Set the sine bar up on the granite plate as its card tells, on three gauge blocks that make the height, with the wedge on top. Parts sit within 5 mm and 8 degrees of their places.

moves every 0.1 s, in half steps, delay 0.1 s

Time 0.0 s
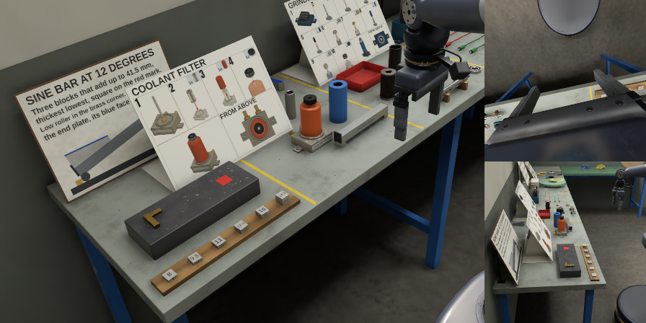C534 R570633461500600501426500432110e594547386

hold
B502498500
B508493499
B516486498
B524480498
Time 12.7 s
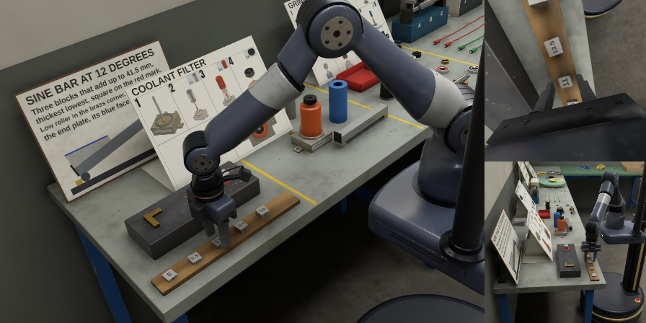C534 R463690453499600500565500424044e528577462

R503510501
R502504499
hold
hold
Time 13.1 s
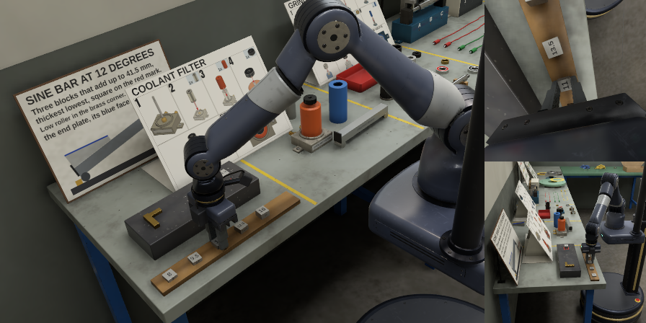C534 R463692453499600500565500424023e526579462

hold
R503488501
R502474504
R502456514
R503446529
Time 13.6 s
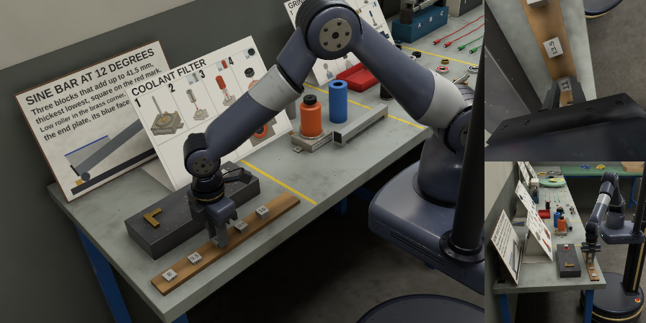C534 R463689454499600500565500424023e528578462

R505446554
R507458575
R508466588
R508470592500502500500
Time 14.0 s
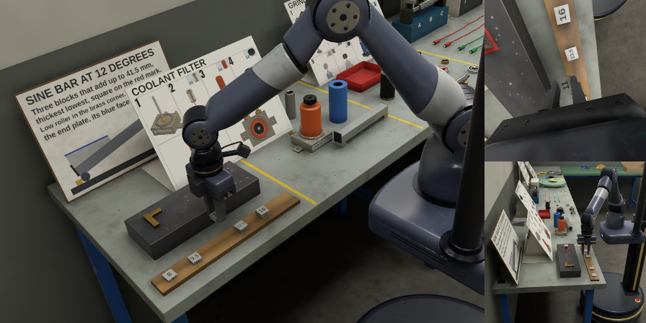C534 R464679465499600500565500424023e532572468

R507472595
R509472594
R509476585
R507482575
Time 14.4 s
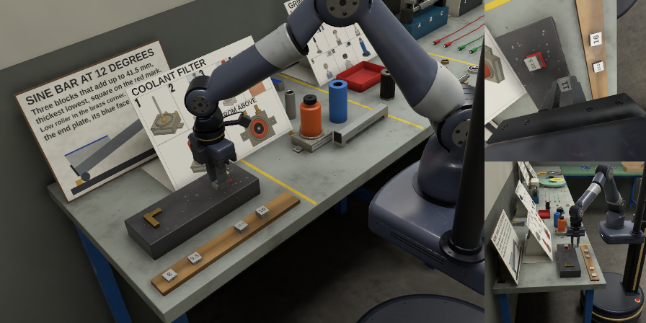C534 R465673485499600499564500423023e536569477

R506494560
R504506546
R504512524
R504514509
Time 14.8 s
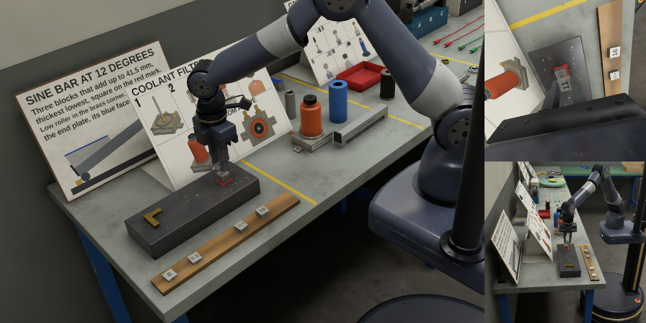C534 R466671499499600500564500424023e536570484

hold
R503500501
hold
hold
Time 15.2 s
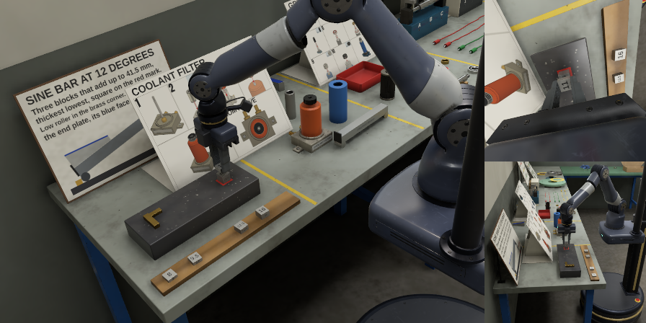C534 R466673500499600500564500424023e536570484

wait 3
R504498498
hold
R502498499
hold
hold
R502506499500502500500
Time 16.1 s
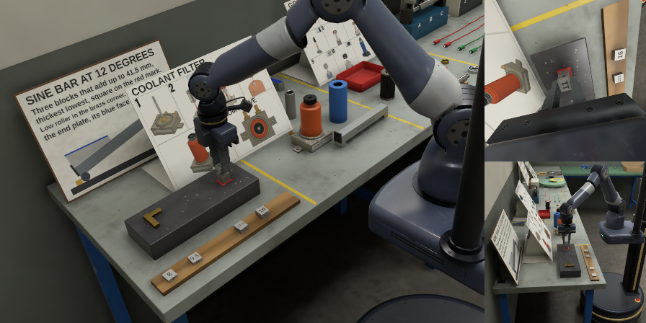C534 R466673500499600500564500423023e536570484

R502512499
R503514501
R503510501
R503506501
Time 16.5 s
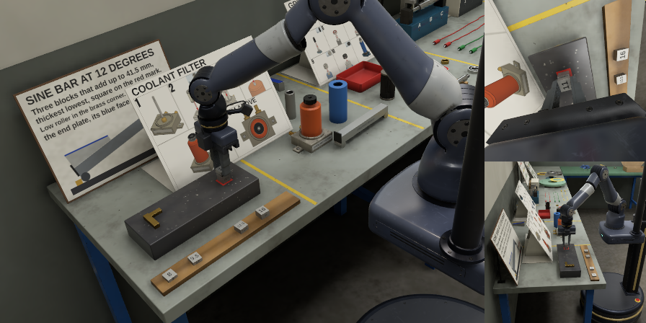C534 R466676500500600500564500423023e535571484

R504502498500500500521
hold
hold
hold
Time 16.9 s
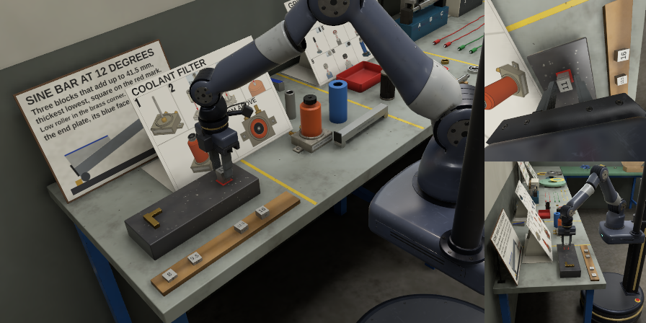C534 R466677500500600500564500423041e534572484

hold
hold
R502488499
R500474496
R495460483
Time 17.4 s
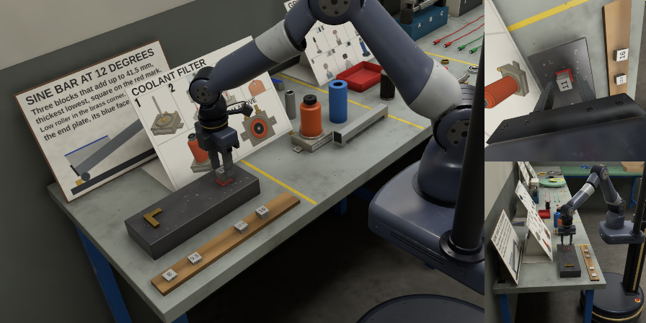C534 R466675499500600500564500423044e535571484

R488454466
R478468442
R469488420500498500500
R465504411
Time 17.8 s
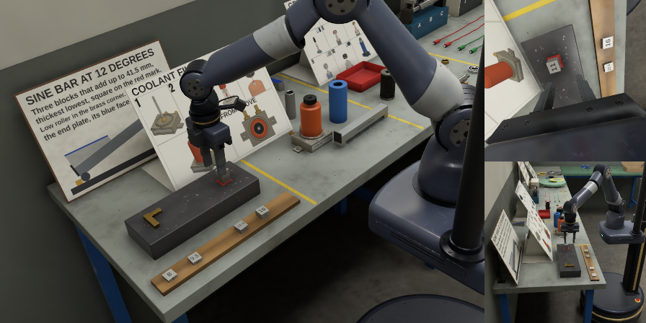C534 R462668490500600500564500423044e536570480

R463510407500498500500
R462512408
R463514407498496501500
R463516407
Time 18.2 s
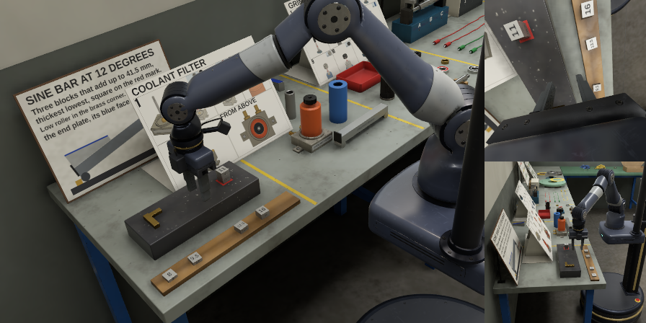C534 R453670469500600500565500424044e530575471

R464514409500498500500
R463514407500498500500
R463516407501496502500
R465518415
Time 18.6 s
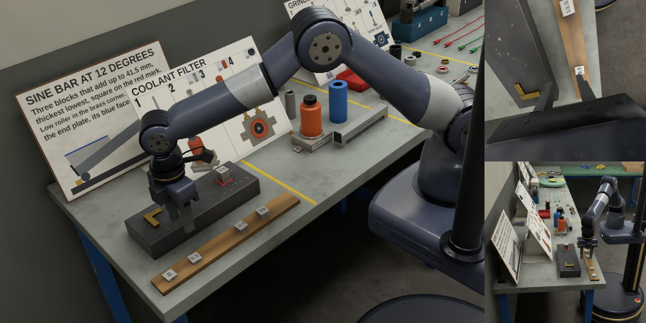C534 R445674449500600500567500426044e523583461

R470520424498498501500
R478526442
R486530462
R493526479
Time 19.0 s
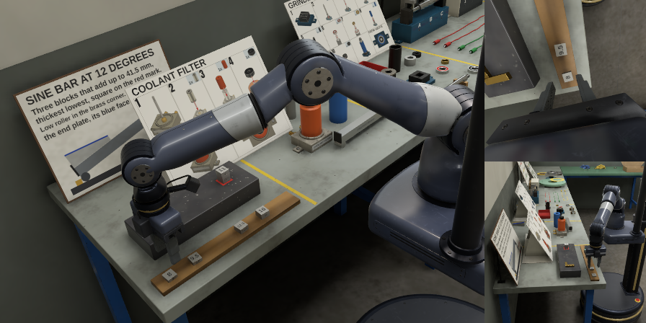C534 R438679434500600500568500427044e517594453

R497518493
R500508500
hold
hold
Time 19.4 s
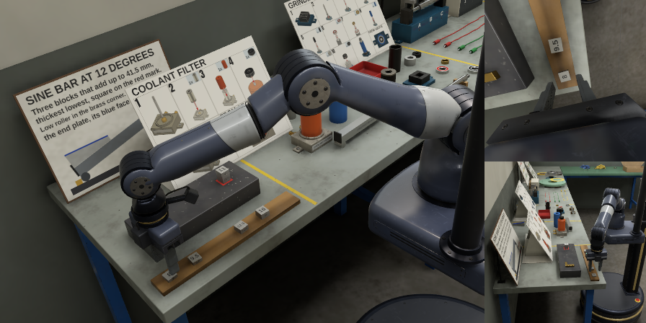C534 R437683432500600500568500426044e515598451

hold
R503508501
R503520501
R501528502
R501530502
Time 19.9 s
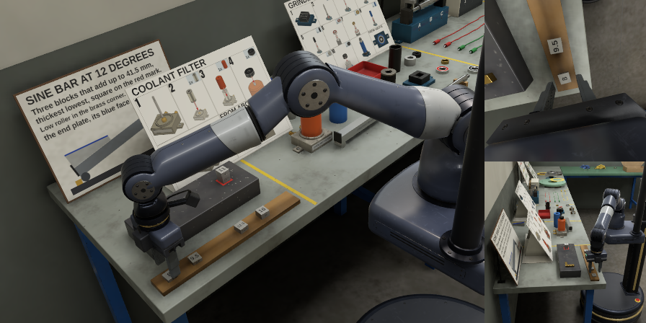C534 R437686432500600500568500426044e515599451

R501526502
R502516499500500500468
R502508499
hold
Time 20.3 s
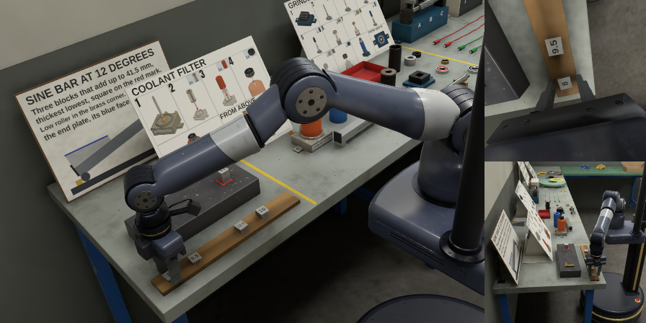C534 R437691432500600500568500426038e514602451

R503500501
hold
hold
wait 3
R503488501
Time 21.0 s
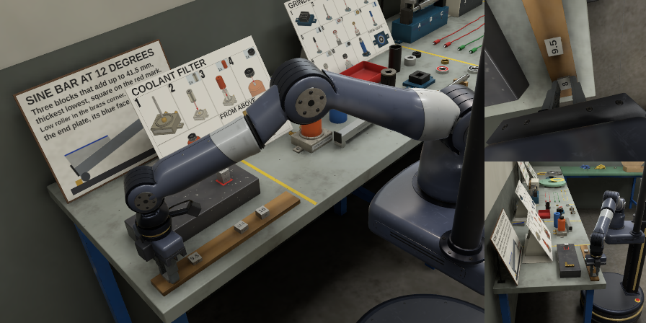C534 R437691432500600500568500426023e514602451

R504474505
R510456518
R517444536
R525448561500502500500
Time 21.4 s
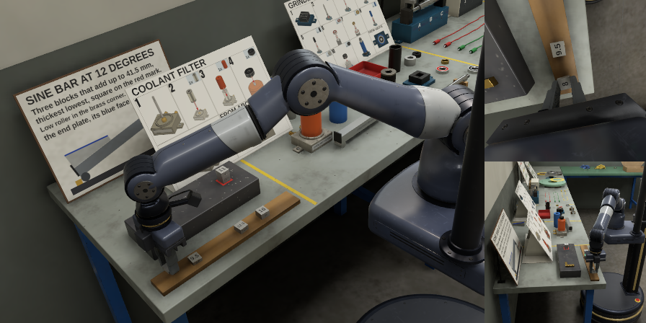C534 R438685435500600500568500427023e515599452

R535458579
R539468588
R540474590500502500500
R540478592
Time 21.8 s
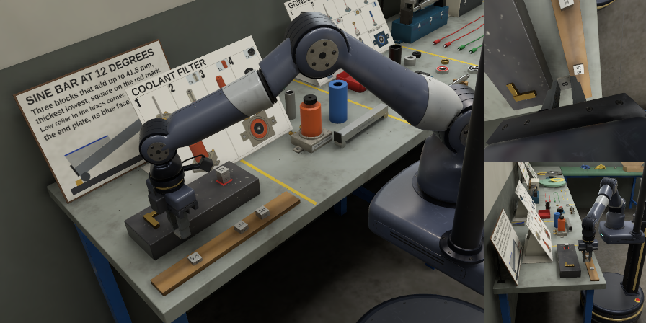C534 R446677452500600500567500426023e521586460

R540476592502502499500
R540476590502504499500
R540476590
R540478590500502500500
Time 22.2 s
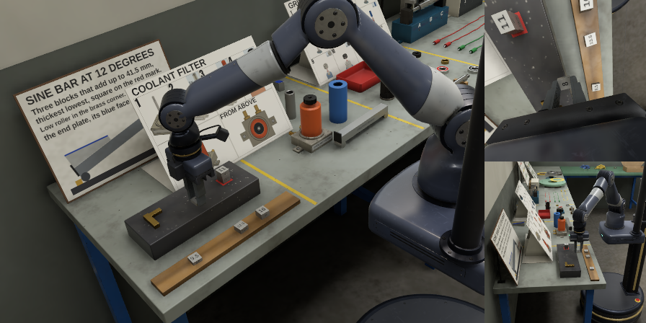C534 R454672472500600500565500424023e528576470

R540478590500502500500
R538480586
R534486577
R528498562502502499500
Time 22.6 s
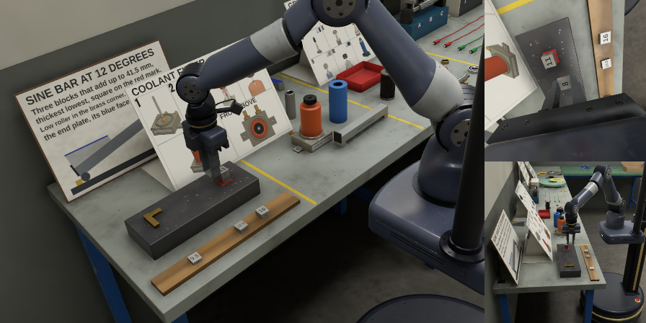C534 R462668491500600500565500424023e535570479

R524508546
R516512528
R506510510
R503506501
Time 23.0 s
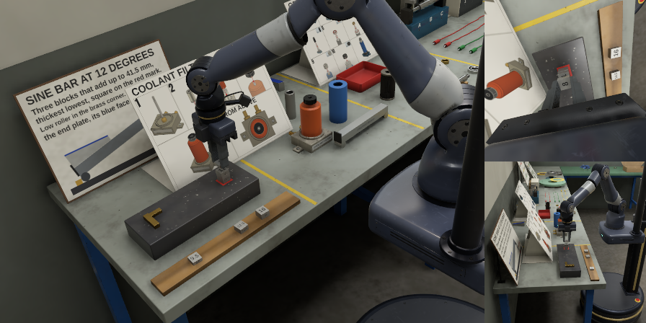C534 R466670499500600500564500423023e537569484

R503502501
hold
hold
R503506501
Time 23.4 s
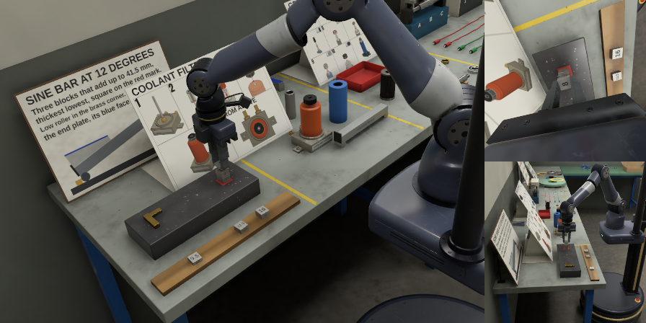C534 R466671500500600501564500423023e536570484

R503512501
R504512500
R504510498
R502506499
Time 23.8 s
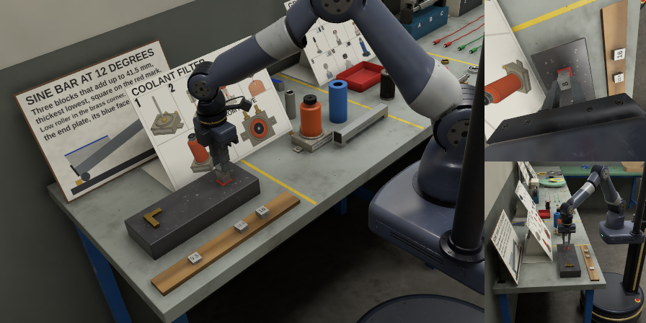C534 R466673500500600501564500423023e536570484

R502502499500500500521
R503500501
hold
hold
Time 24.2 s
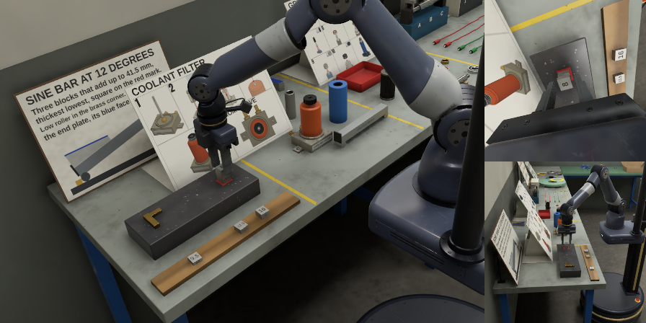C534 R466674500500600501564500423042e535571484

hold
hold
R504486500
R509470505
R527454517
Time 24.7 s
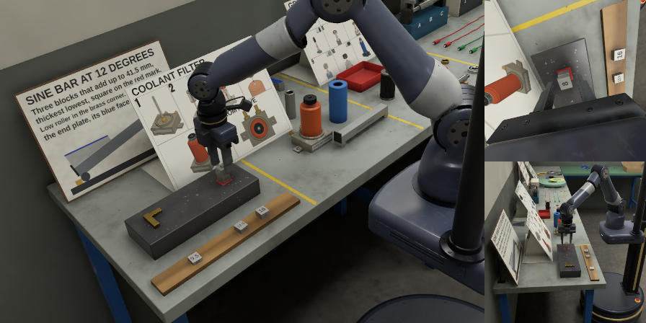C534 R466672500500600501564500423044e536570484

R547446530
R567444541
R582452550
R588460554
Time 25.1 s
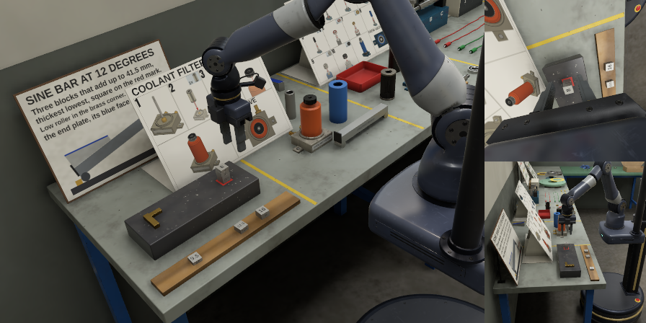C534 R478661507500600501564501423044e546563485

R588466554500498500500
R590468554
R592470555
R593472552
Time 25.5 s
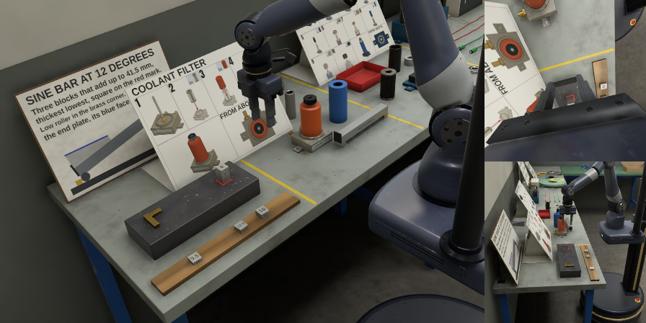C534 R497654519499600500565501424044e561555487

R593472552
R592472550500498500500
R595474551
R597478551
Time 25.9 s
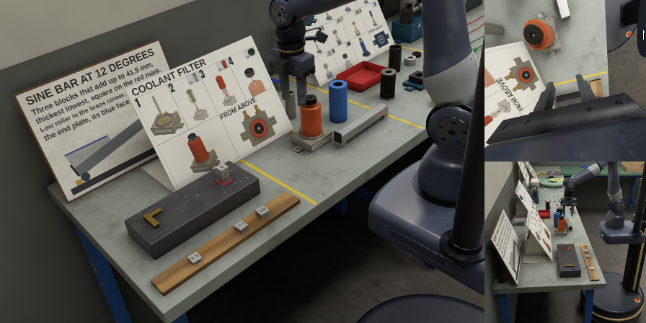C534 R517648530499600500565501424044e575551486

R597484551
R595494551501498497500
R593506552
R590526554500498500500
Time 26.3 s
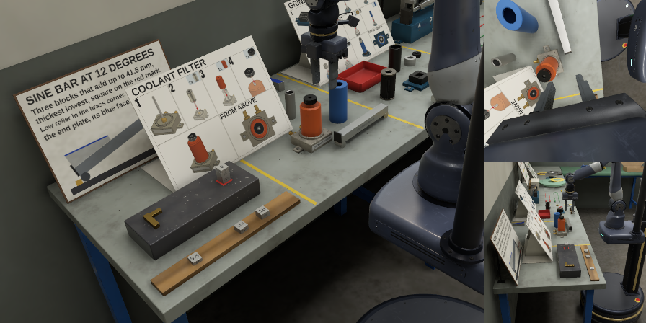C534 R538646541499600500566501425044e584549484

R582544552
R575562551
R562572546
R552582541
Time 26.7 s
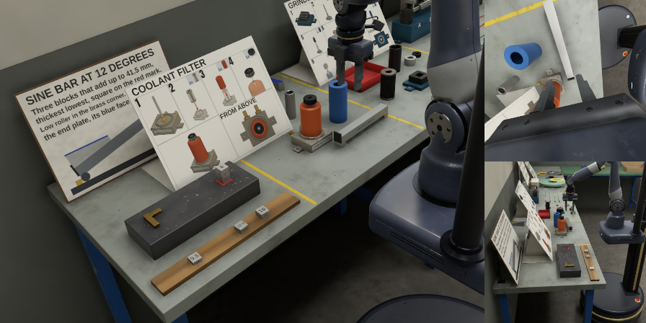C534 R555657552499600500566501425044e586549489

R541582535
R528574525
R517558515
R509540507
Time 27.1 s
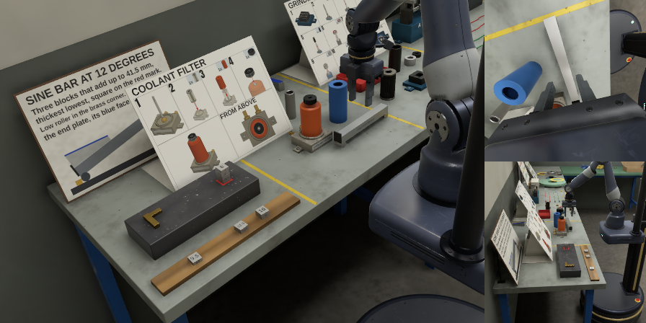C534 R563673559499600500566500425044e583554503

R505526502
R503512501
hold
hold
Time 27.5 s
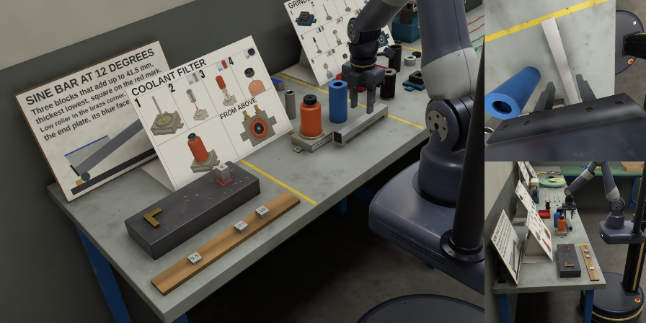C534 R563678560499600500566501425044e582556508

hold
hold
hold
R498500501
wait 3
R500518496
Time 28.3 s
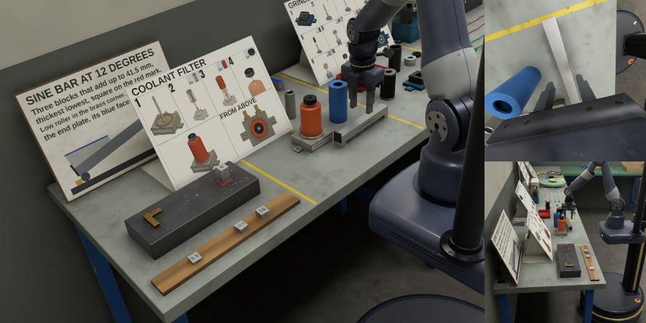C534 R563678560499600500566501425044e582556508

R501538493
R502550495
R502554495500498500500
R501544497
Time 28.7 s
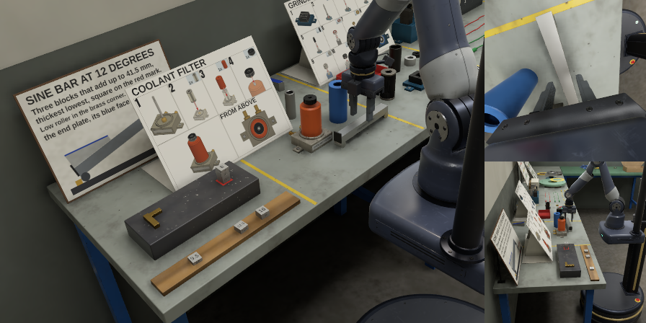C534 R563685559499600500566501425044e580559513

R501530497500500500470
R502514499
hold
R500500500
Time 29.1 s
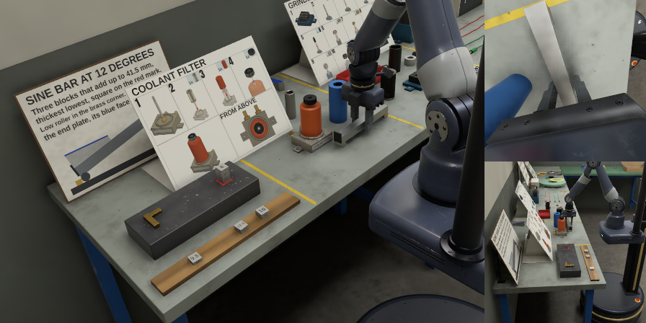C534 R563692559500600500567500426030e578562518

hold
hold
R499490498
R498478494
R490456482
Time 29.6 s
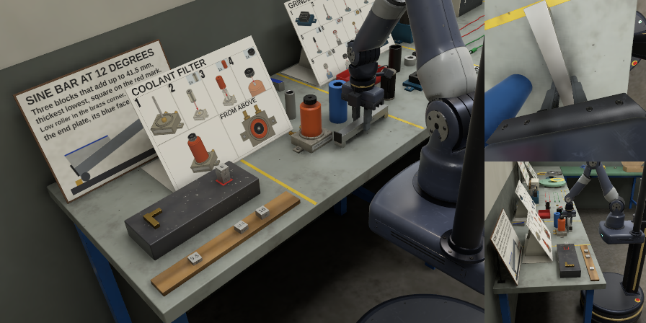C534 R563692559500600500567500425025e578562518

R484440466
R473428446502500499500
R463430431
R452438422501500497500
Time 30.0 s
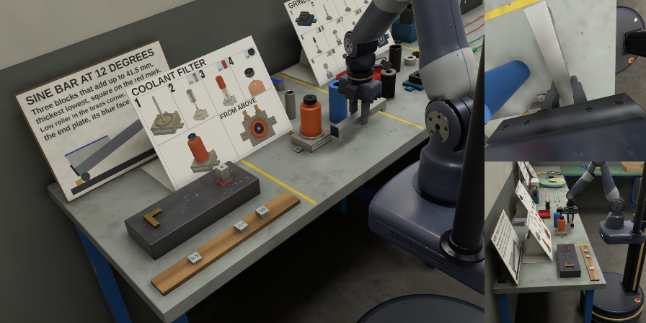C534 R559682552500600500567500425025e579556506

R447446420501500497500
R441452421503500497500
R435458423503500497500
R429464428501500497500
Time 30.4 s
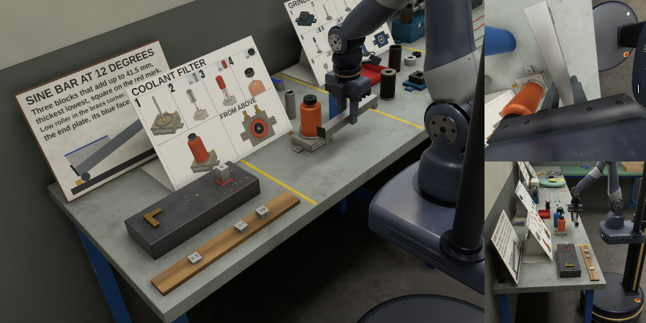C534 R548671534502600503566500425025e581550489

R421468431502502499500
R417472435503502497500
R413476441503500497500
R409482447503500497500
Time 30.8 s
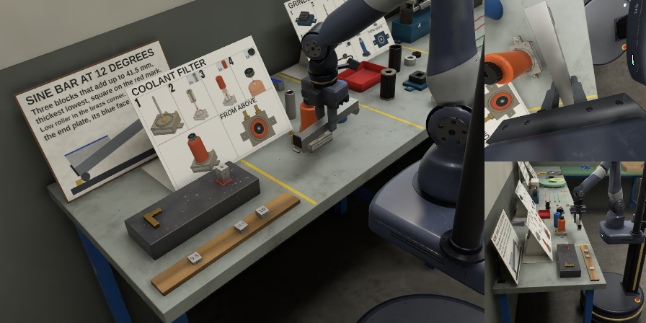C534 R531665519505600505565500424025e579549482

R406484450503500497500
R403486454503500497500
R402488458504500498500
R399492460504500498500
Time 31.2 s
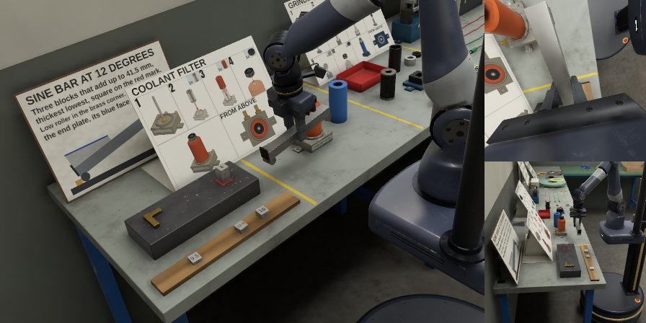C534 R511663508509599508565500424025e567552481

R401494461503500497500
R400494464503502497500
R398494464
R402496463502500499500
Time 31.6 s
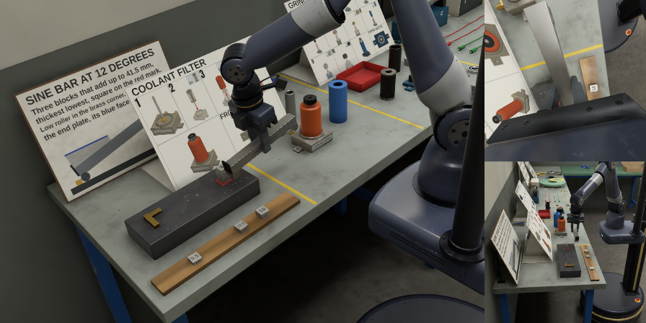C534 R489662499512599510565500424025e551559480

R404498462504500498500
R404500462504500498500
R408500462502500499500
R419502467
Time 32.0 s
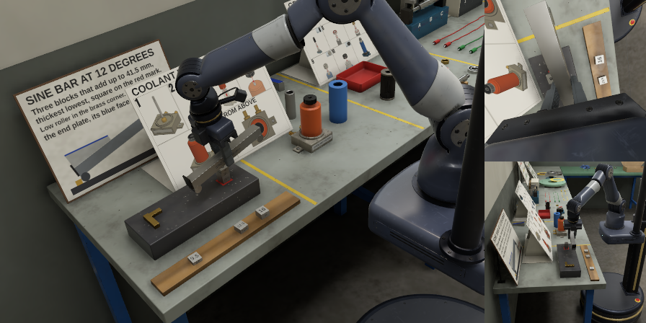C534 R467663491514598513564500423025e535570477

R431506470500500500500
R449510476
R463512483
R479510491
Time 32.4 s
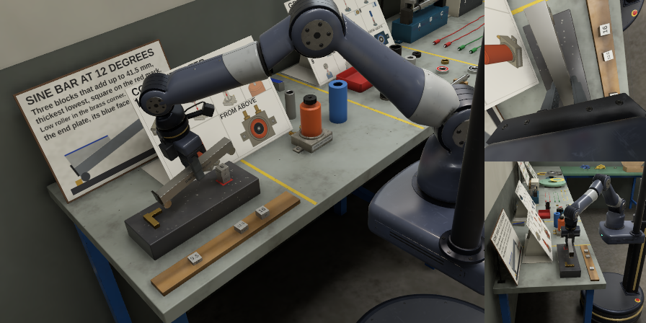C534 R451666485515598513564500423025e522583474

R494504496
R501498497
R502494499502500499500
hold
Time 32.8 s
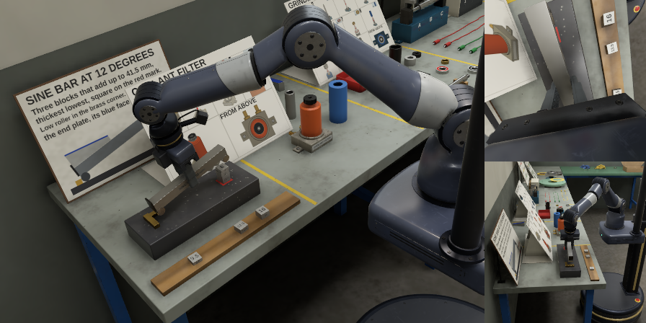C534 R448669483515598513564500423025e520587473

hold
hold
hold
R504490500
R506488500
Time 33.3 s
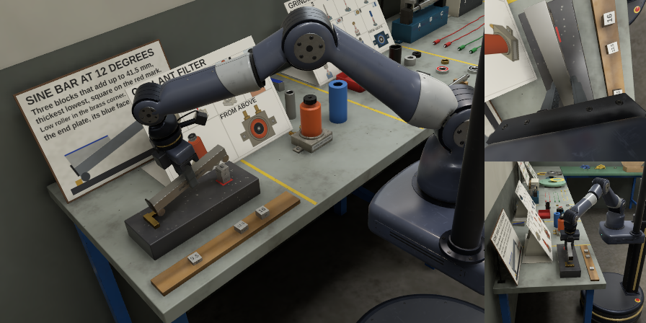C534 R448669483515598513564500423025e519587473

hold
hold
hold
R502498499
R502504499
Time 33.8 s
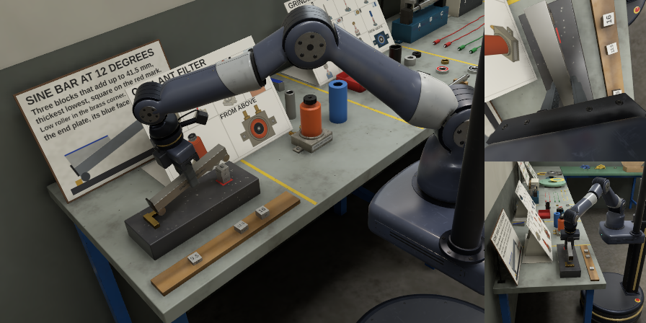C534 R448669483515598513564500423025e520587473

R502508499
R500506500
R496504500
R494500500
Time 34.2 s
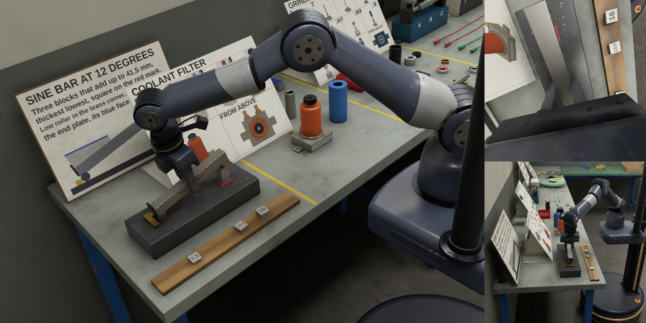C534 R448673483515598513564500423025e519588473

R496498500
R500498500
R502496499
R504502500499500503519
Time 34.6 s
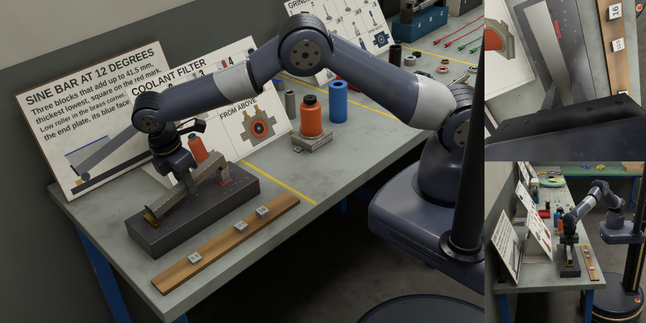C534 R447674484515598513564500423025e518590473

R504502500
hold
R502502499
hold
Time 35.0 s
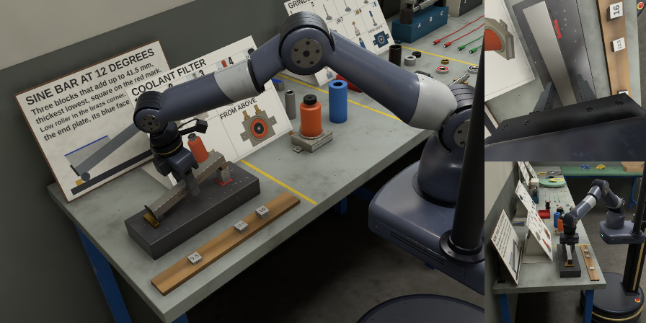C534 R447675484514598513564501423044e518590473

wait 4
R502500499
hold
hold
hold
